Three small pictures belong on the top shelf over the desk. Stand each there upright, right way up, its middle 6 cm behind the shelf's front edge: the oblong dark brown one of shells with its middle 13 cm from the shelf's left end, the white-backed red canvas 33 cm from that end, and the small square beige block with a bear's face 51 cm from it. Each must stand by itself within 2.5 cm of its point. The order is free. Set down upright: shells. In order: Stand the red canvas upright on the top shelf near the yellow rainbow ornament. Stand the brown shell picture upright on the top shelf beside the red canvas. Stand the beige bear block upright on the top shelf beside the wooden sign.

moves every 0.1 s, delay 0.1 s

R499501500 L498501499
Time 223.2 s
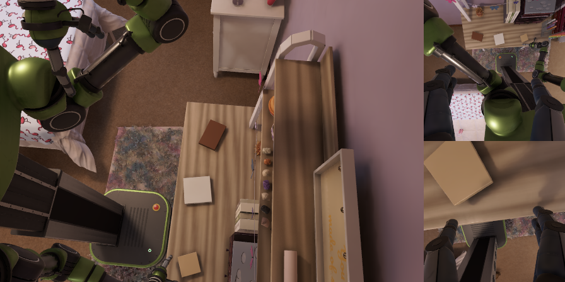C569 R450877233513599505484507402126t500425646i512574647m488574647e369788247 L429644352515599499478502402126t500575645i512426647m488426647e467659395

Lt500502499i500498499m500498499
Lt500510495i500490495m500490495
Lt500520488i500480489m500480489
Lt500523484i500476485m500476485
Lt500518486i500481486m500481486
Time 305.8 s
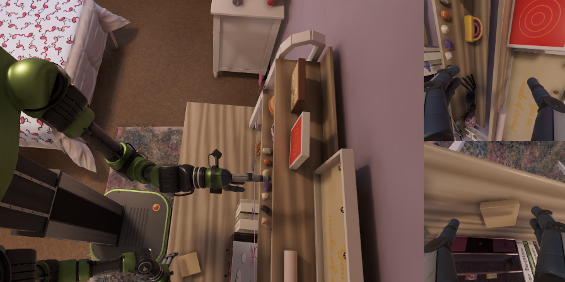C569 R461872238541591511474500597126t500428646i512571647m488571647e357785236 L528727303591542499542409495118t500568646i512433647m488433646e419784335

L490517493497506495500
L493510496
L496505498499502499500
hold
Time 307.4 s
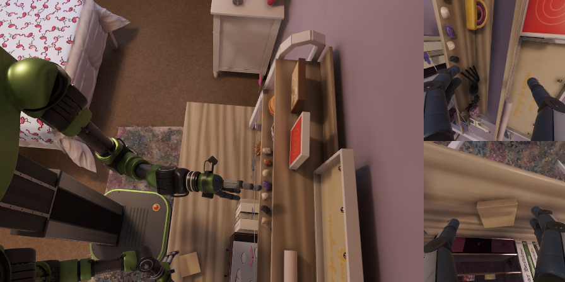C569 R462873240541591511474500597126t500428646i512571647m488571647e359786235 L524734300593535489535406497118t500568646i512433647m488433646e409787340

R511522506
R510523504
R508521503
R506516502
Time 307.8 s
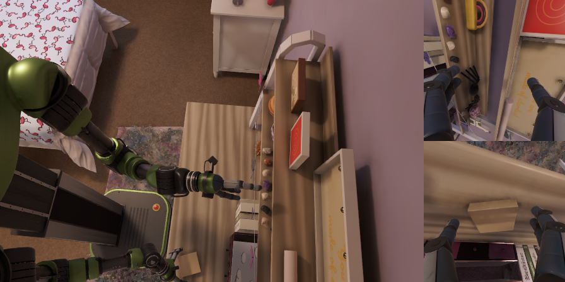C569 R466879243540591511474500597126t500428646i512571647m488571647e366787236 L525734300593535489535406497118t500568646i512433647m488433646e409787340

R504512502
R502507501
hold
hold
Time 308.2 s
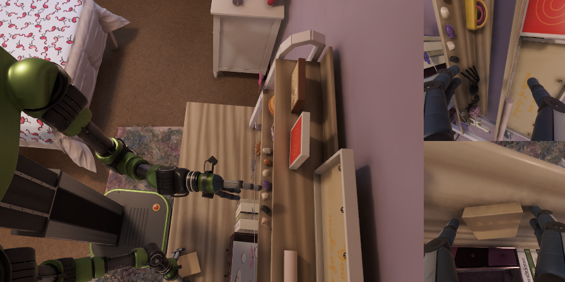C569 R468884243540591511474500597126t500428646i512571647m488571647e370788237 L524734300593535489535406497118t500568646i512433647m488433646e409787340

hold
Rt500504500i500496500m500496500
hold
Rt500504500i500496500m500496500
Rt500504500i500495500m500497500
Rt500504500i500495500m500497500
Rt500504499i500495500m500497499
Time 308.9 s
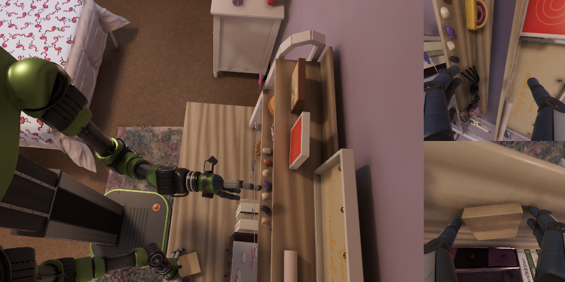C569 R468884243540591511474500597114t500434646i512566647m488565647e370788237 L524734300593535489535406497118t500568646i512433647m488433646e409787340

Rt500504499i500495500m500497499
Rt500504499i500494500m500497499
Rt500505500i500494500m500495500
Rt500506500i500494500m500495500
Rt500506500i500494500m500494500
Rt500506500i500493500m500495500
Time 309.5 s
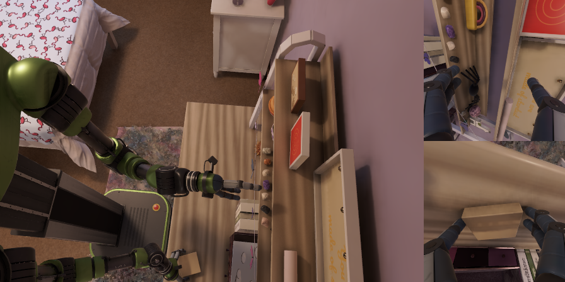C569 R468884243540591511474499597100t500442645i512559646m488558646e370788237 L524734300593535489535406497118t500568646i512433647m488433646e409787340

Rt500506500i500493500m500494500
Rt500506500i500493501m500494500
Rt500501500i500493501m500494500
R500501500499500499500i500493501m500499500
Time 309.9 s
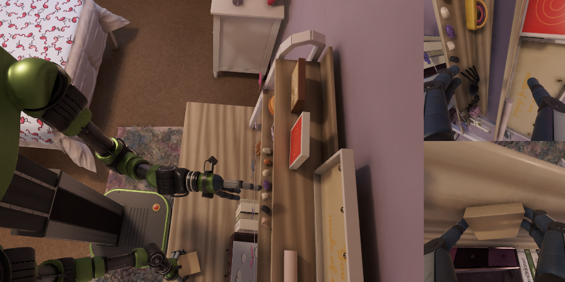C569 R468884243540591511474499597088t500448645i512554646m488552646e370788237 L524734300593535489535406497118t500568646i512433647m488433646e409787340

hold
Ri500494500
hold
Rt500511501i500492501m500491501
Rt500523499i500484500m500483500
Rt500531496i500477499m500477499
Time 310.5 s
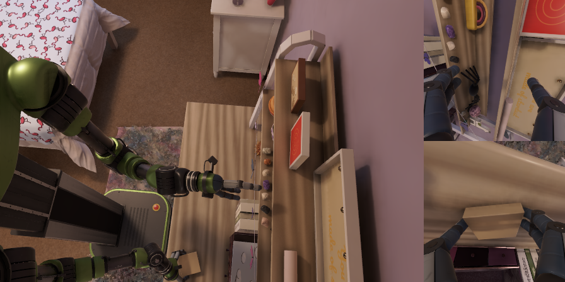C569 R468884243541591511474500597087t500448645i512552646m488552646e370788237 L524734300593535489535406497118t500568646i512433647m488433646e409787340

Rt500529496i500476499m500476498
Rt500529496i500474499m500474498
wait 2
R499496500
R499489500
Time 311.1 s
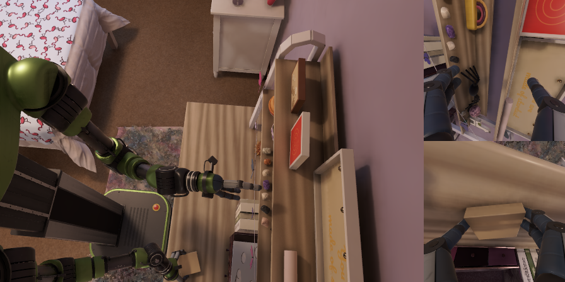C569 R468884243541591511474500597084t500451645i512552646m488552646e370788237 L524734300593535489535406497118t500568646i512433647m488433646e409787340

R500477501
R500466501501500500500 L498501500
R505453503504499501500 L497506499500502499500
R510444505508499502500 L495513498500504497500
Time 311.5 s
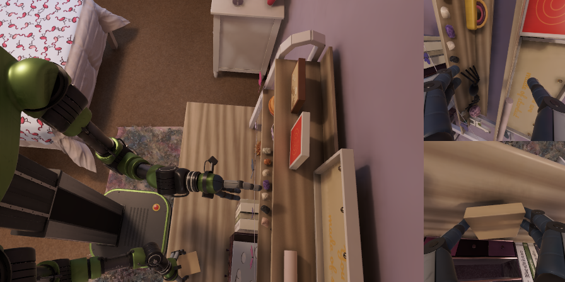C569 R469875243541591511474499597084t500451645i512551646m488552646e367787236 L524734300593535489535406497118t500568646i512433647m488433646e409787340

R517440507513498503500 L493522496501507496500
R521440508517497503500 L491529495501509495500
R523440506520495502500 L490534495501511495500
R522440504521493500500 L489537494501512495500
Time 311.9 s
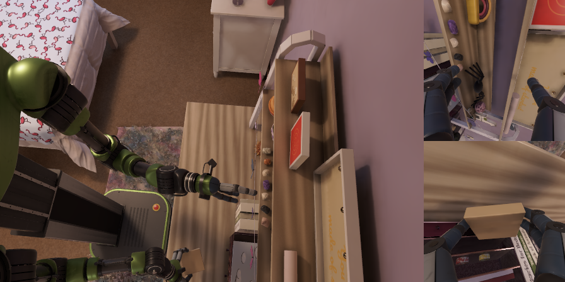C569 R475854246537589527472483594084t500451645i512551646m488552646e364787238 L522742298593531481530405493118t500568646i512433647m488433646e402788344

R519440501522492498500 L488538494501513495500
R515442499522492496500 L487537494501513495500
R511443498522493495500 L487537494502514496500
R507445497521493494500 L488536494502514496500
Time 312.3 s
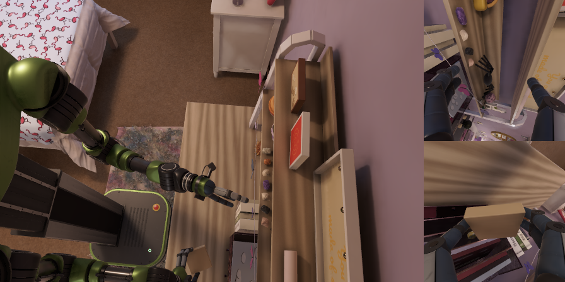C569 R481832247535577553463459584084t500451645i512551646m488551646e369788242 L519754296591526467523403487118t500568646i512433647m488433646e392789350

R504447498521493493500 L489536494502515497500
R503449498521494493500 L489535494503515497500
R501451499521494493500 L489534494504515498500
R501452498521494492500 L490532494504515498500
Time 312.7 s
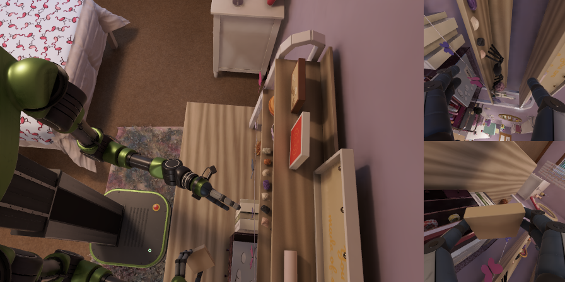C569 R483812247535558573454443568084t500451645i512551646m488551646e374788243 L515766293585523452516403480118t500568646i512433647m488433646e386789353

R501456498519494492500 L491529495504514499500
R501461498518495493500 L491527497504513499500
R501467498515496494500 L492523498503511500500
R501472498513497495500 L493518498503510500500
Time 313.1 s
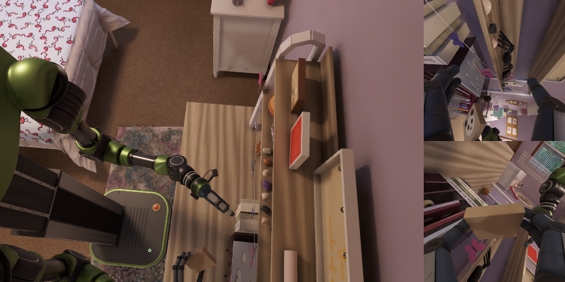C569 R484796246534536587444434550084t500451645i512551646m488551646e379789242 L512776291576525440510404474118t500568646i512433647m488433646e385789352

R501478497510497496500 L494513499502508500500
R501485498507498497500 L495510500502506500500
R500492499504499498500 L497506500
hold
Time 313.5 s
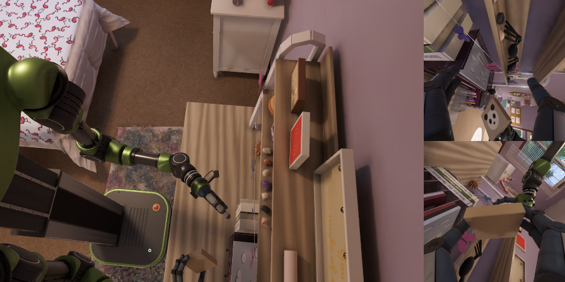C569 R485788245533524591440431540084t500451645i512551646m488551646e383789241 L510780291570526433508405470118t500568646i512433647m488433646e385789352

R499499500501500499500
hold
hold
R499499503502498499500 L497498501499501501500
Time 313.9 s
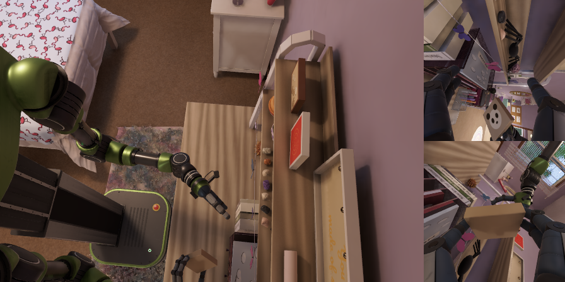C569 R485788245533523592439431539084t500451645i512551646m488551646e383789241 L510781291569527433508405470118t500568646i512433647m488433646e386789352

R500496506504496497500 L496495502497503501500
R501492509507494495500 L493490503496506502500
R501488512510492493500 L491487503495508502500
R501485515513490491500 L488483503495509502500
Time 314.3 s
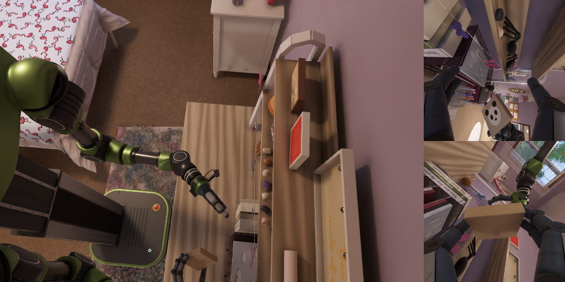C569 R485785248528514595433432530084t500451645i512551646m488551646e385789240 L508777291565525428508404473118t500568646i512433647m488433646e386789352

R501482516515489489500 L486482503495510503500
R501481516516489488500 L485481503495511503500
R501480516516489488500 L485481502496511503500
R501481517516489488500 L485482501496510503500
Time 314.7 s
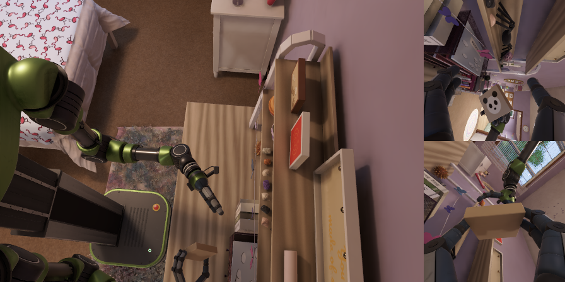C569 R485779253517496599423437510084t500451645i512551646m488551646e387789239 L504771292556523420508403478118t500568646i512433647m488433646e386789351

R502480517516489488500 L486481501497510504500
R502481518517489488500 L486480502497510504500
R501481518517488489500 L486479503496511504500
R501481519517488489500 L485478503495511504500
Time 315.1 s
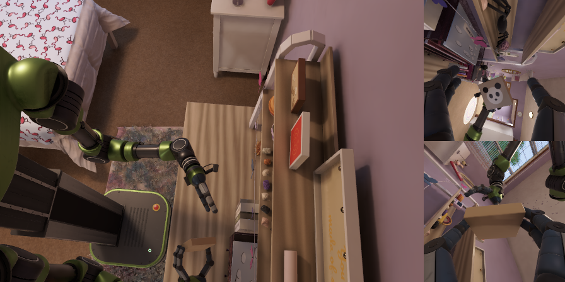C569 R486771259500474597415449487084t500451645i512551646m488551646e391788237 L499764292544522413510402480118t500568646i512433647m488433646e388789351

R501481519516488489500 L485476504495512504500
R501480520516488488500 L484475505495513504500
R501480520516488488500 L484476505495514504500
R501480519516489488500 L482475504494515505500
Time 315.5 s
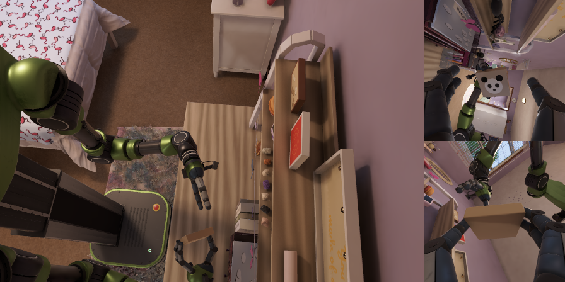C569 R486762267479455587413469462084t500451645i512551646m488551646e400787236 L493754293527518406513402485118t500568646i512433647m488433646e392789350

R501480518516489489500 L482476500494515505500
R501482516514491490500 L484480487495514505500
R501485513512493492500 L488486472496513504500
R500491507508496495500 L492494466
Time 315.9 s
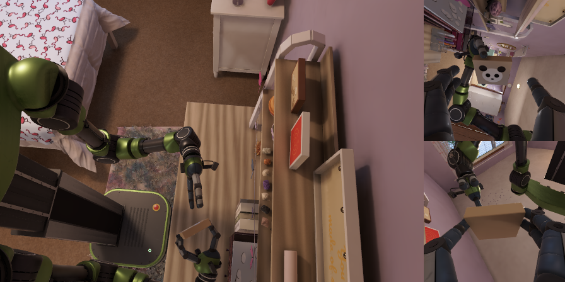C569 R487756272464445575415486449084t500451645i512551646m488551646e406786236 L487747291512513402517402489118t500568646i512433647m488433646e396789350

L496499468498504501500
L499502475
L499503480
L499503485
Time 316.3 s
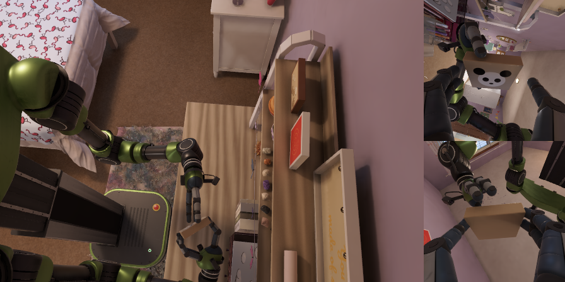C569 R487754273460442571416491446084t500451645i512551646m488551646e408785237 L486746280506511401518402490118t500568646i512433647m488433646e400789349

L499502489
L500501494
hold
hold
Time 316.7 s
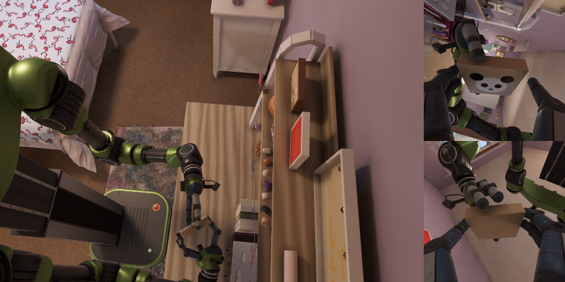C569 R487754273461442571416491446084t500451645i512551646m488551646e408785237 L487747276506511401518402490118t500568646i512433647m488433646e400788349

hold
L498501500
hold
R498501501
L498501500
R498500501
hold
L499501500
hold
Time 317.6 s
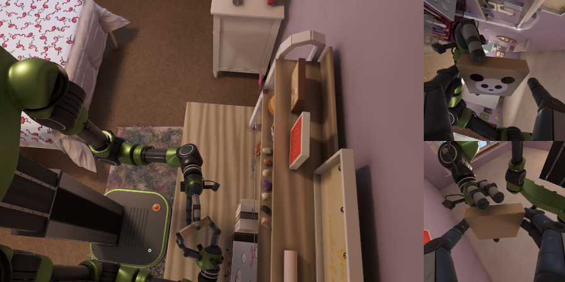C569 R486754273461442571416491446084t500451645i512551646m488551646e408786237 L487747276506511401518402490118t500568646i512433647m488433646e400788349

hold
Lt500496500i500505500m500505500
hold
Lt500496500i500505500m500505500
Lt500496500i500504500m500505500
Lt500496500i500504500m500505500
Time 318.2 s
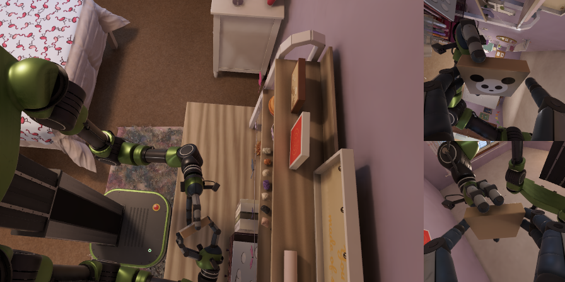C569 R486754273461442571416491446084t500451645i512551646m488551646e408786237 L487747276506511401518402490108t500564646i512438647m488439647e400788349

Lt500496500i500505500m500505500
Lt500497499i500505500m500505500
Lt500497499i500505500m500505500
Lt500496500i500505500m500506500
Lt500495500i500505500m500501500
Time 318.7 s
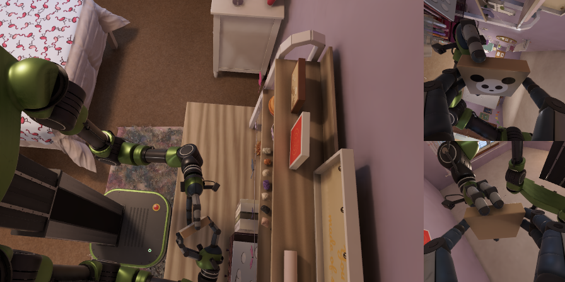C569 R486754273461442571416491446084t500451645i512551646m488551646e408786237 L487747276506511401518402490096t500558645i512445647m488445646e400788349

Lt500494500i500499500
Lt500495500i500499500m500499500
Lt500495500
Lt500495500
Lt500495500
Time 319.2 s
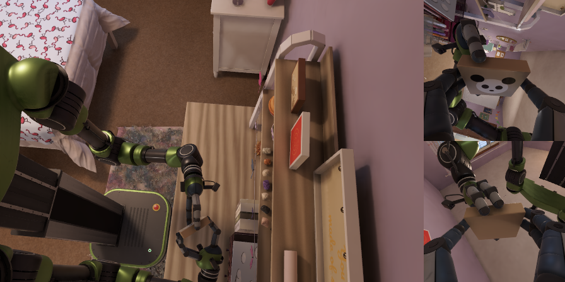C569 R486754273461442571416491446084t500451645i512551646m488551646e408786237 L487747276506511401518402490089t500550645i512445646m488445646e400788349

Lt500495500i500505501m500506501
Lt500485499i500514501m500515501
Lt500475497i500522500m500523500
Lt500472496i500523499m500524499
Lt500471496i500524499m500525499
Li500524499
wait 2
R499501500t500515499i500487500m500487500 L498500501
Rt500499500i500500501m500500501
R500502499t500499500i500501500m500502500 L498500502
Rt500498500i500502500m500503500 L497500502
R500502498t500497500i500503500m500503500 L497500502
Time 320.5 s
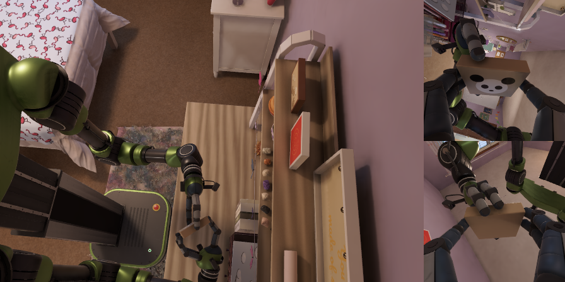C569 R487754273461442571416491446088t500448645i512554646m488554647e408786237 L486747276506511401518402490084t500547645i512446647m488446646e400788349

R499502498t500491500i500507500m500507500 L497500502
R500504497t500485500i500514500m500513500 L498500503
R502506493i500510500m500509500 L497500505
R507513484t500493500i500505500 L494498510501500500500
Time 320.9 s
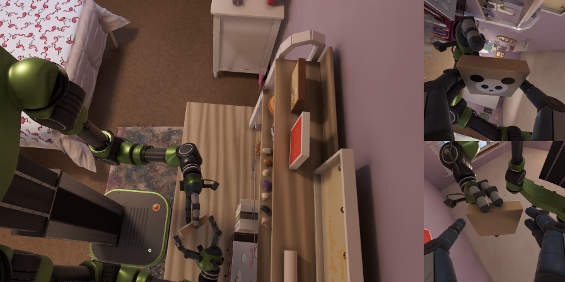C569 R487755272461442571416491446110t500437645i512564647m488564647e408785236 L486747277506511401518402490084t500547645i512446647m488446646e400789349

R511519477499499500500 L492495516502499499500
R507519478 L499489517507497494500
R500514486499499501500 L509484515512496489500
R493508495499499501500 L518480510515495486500
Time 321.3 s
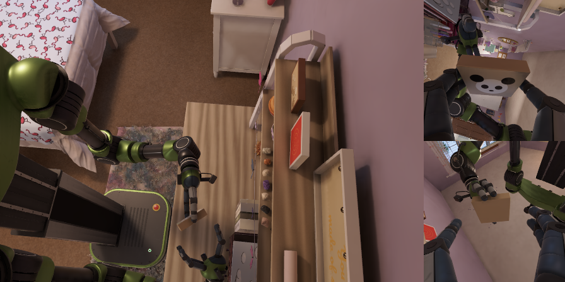C569 R490761265460442571417490446116t500433645i512566647m488566647e413784234 L485744282509516402514402485084t500547645i512446647m488446646e398789350

R490503501499499501500 L522478507516494485500
R489499504499499501500 L524477505517493485500
R489498505499499501500 L525477504517493485500
R490498505499499501500 L525476503517493486500
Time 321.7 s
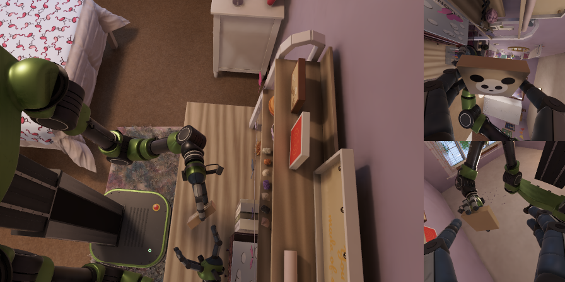C569 R487762265460443572417488445116t500433645i512566647m488566647e411785234 L494737285520533408498406466084t500547645i512446647m488446646e411787349

R490498505 L526475503517493486500
R491498505499500501500 L526474502517492486500
R492498504 L526474502517492486500
R493499503 L526474501517492486500
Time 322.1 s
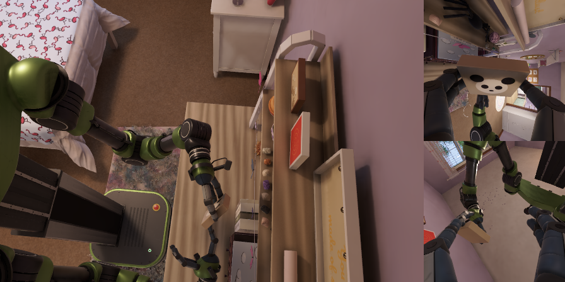C569 R484761267461443572418487445116t500433645i512566647m488566647e407786235 L504728286535547419487417446084t500547645i512446647m488446646e427782347

R494500502 L527474501517492486500
R495500502500499500500 L528475501517491487500
R496500501 L529475501517491487500
R496501501 L529476500517491487500
